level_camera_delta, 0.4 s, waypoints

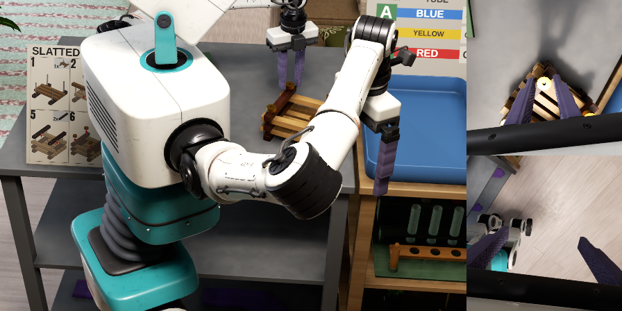R 222 846 1088, 0 100 0, 45 0 -89, 128. L 155 1112 1796, 0 100 0, 93 0 37, 33. Base. Camera 2033, 0 60 80, 100 0 0

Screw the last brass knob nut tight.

R500500500 L500500500500445500500 B500500500
